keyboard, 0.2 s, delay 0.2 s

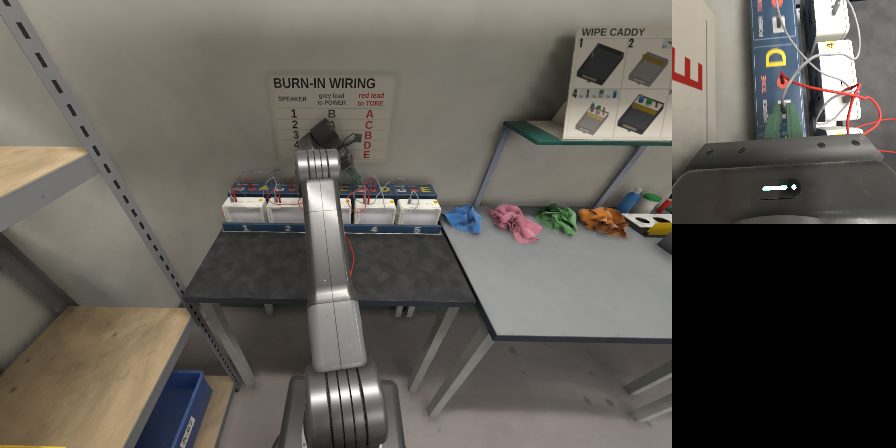R 89 469 873, 57 82 -1, -1 0 -100, 6. Base. Head 3 38. Camera 623, 0 62 79, 100 0 0

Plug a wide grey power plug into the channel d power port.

> x6
